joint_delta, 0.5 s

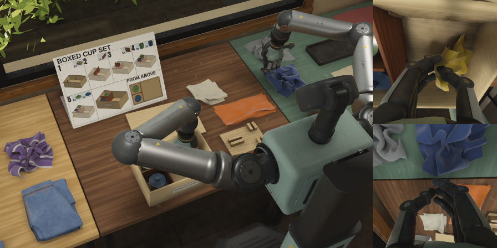R joints 111 33 -118 81 -70 14 -42, 648 -250 106, 14 0 -99, -99 -1 -14, 0, tips 0 -7 145, 23 3 146, 0 7 148, -23 2 146. L joints 123 63 -125 140 -75 5 -107, 360 281 74, 1 -2 -100, 1 -100 2, 0, tips 0 13 144, 23 4 144, 0 -5 148, -23 -2 145. Torso joints 613. Base. Camera -522 772 1554, 55 -30 -78, -42 -91 5

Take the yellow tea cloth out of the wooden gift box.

R499500500500501499500500t500503499i500500500m500496499r500500500 L555480526513478573534499t500490496i500500500m500509496r500501500 B500500500
